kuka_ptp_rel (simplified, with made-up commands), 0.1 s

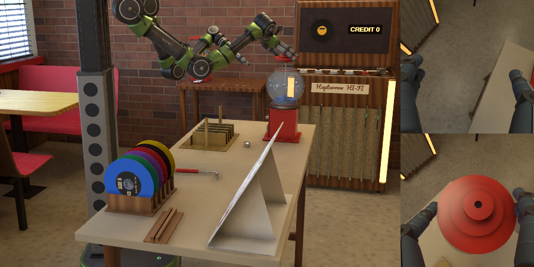R joints -16 44 82 45 -90 74, 758 76 393, 65 30 -70, 48 -88 7, 106, tips 0 -50 145, 12 73 147, -12 74 144. L joints 44 22 104 62 -103 64, 599 503 312, 74 10 -67, 14 -99 0, 126, tips 0 74 145, 12 -72 147, -12 -72 147. Torso joints 688. Base. Camera 420 -2177 690, -3 96 -28, 100 2 -2

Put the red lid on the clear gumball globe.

R: PTP_REL {A1 0.02, A2 -0.19, A3 -0.39, A4 0.01, A5 0.40, A6 -0.42}
R: GRIP(91.7)
